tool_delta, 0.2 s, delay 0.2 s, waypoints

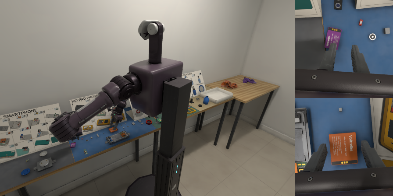R -267 824 1090, -35 91 -23, -55 0 84, 63. L -496 793 894, -16 91 39, 92 0 40, 27. Base. Camera 1667, 1 45 89, 100 -2 0

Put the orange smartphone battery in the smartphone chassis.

R493497518500500500500 L500500500500500500500 B500500500
